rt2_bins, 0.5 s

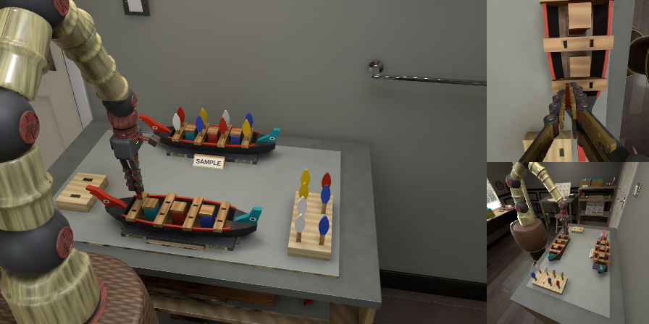R 499 24 152, 0 0 -100, -100 2 0, 6. Base. Camera -439 -461 966, 79 14 -59, 16 -99 -1

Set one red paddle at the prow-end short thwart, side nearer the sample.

0 128 128 126 128 128 128 254 128 128 128
